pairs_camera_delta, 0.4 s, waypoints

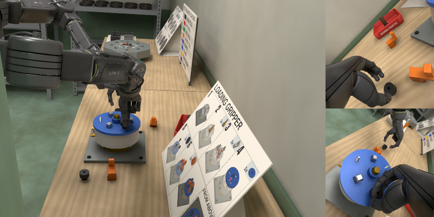R -116 40 983, -5 97 25, -5 -26 97, 22, tips 12 23 104, 20 57 105, 5 57 104, -8 34 52, -17 33 47. L -175 -20 1263, -7 90 43, -100 -3 -9, 34, tips 12 -16 104, 19 -62 105, 5 -63 105, -8 -34 55, -18 -33 50. Base. Camera 1447, 7 -90 -43

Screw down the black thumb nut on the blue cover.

R: position x=+0 y=-1 z=+1 rotation rx=-3.6 ry=+54.3 rz=+25.8 grip=-15 thumb thumb_x=+2 thumb_y=+13 thumb_z=-4 index index_x=-1 index_y=-7 index_z=-1 middle middle_x=+0 middle_y=-5 middle_z=-1 ring ring_x=+0 ring_y=+0 ring_z=-3 little little_x=-1 little_y=+0 little_z=-3 | L: position x=+1 y=+0 z=+1 grip=+1 thumb thumb_x=+0 thumb_y=+0 thumb_z=+0 index index_x=+0 index_y=+0 index_z=+0 middle middle_x=+0 middle_y=+0 middle_z=+0 ring ring_x=+0 ring_y=+0 ring_z=+0 little little_x=+1 little_y=+0 little_z=-1 | base forward=+0 left=+0 turn_left=+0.0
